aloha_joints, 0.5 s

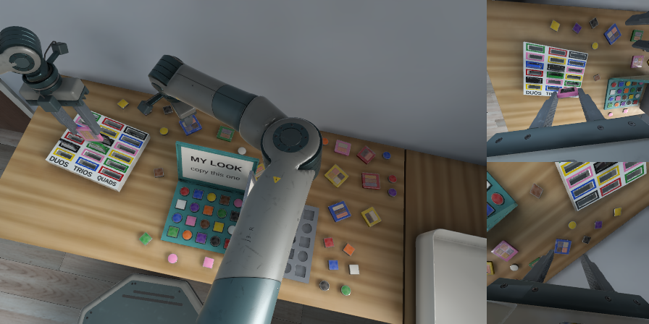R joints 89 18 -105 80 -100 66 -65, 734 -63 123, 23 4 -97, 74 65 20, 70. L joints 90 37 -98 97 101 -78 62, 598 160 185, -13 -16 -98, 7 -99 16, 51. Torso joints 710. Camera 251 -254 978, 38 -2 -93, 14 -99 7
[1.579, 0.653, -1.703, 1.699, 1.755, -1.366, 1.075, 0.40, 1.548, 0.321, -1.836, 1.400, -1.754, 1.156, -1.130, 0.55, 0.710]

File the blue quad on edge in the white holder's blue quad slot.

[1.548, 0.674, -1.808, 1.850, 1.481, -1.324, 0.970, 0.36, 1.433, 0.151, -1.865, 1.018, -1.656, 1.240, -1.331, 0.55, 0.711]
